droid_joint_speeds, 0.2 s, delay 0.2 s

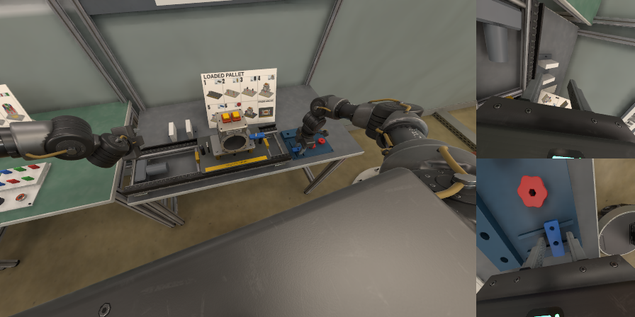R joints 57 54 -81 67 -66 -10 20, 490 -513 30, 0 0 -100, -98 18 0, 41. L joints 97 35 -122 113 -37 -50 57, 630 210 252, 76 -8 -64, 64 -7 77, 50. Torso joints 837. Base. Camera 115 -23 739, 51 -18 -84, -34 -94 0

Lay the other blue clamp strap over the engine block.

[0.00, 0.00, 0.00, 0.00, 0.00, 0.00, 0.00, 0.99, 0.00, 0.00, 0.00, 0.00, 0.00, 0.00, 0.00, 0.55, 0.000, 0.000, 0.000, 0.00]
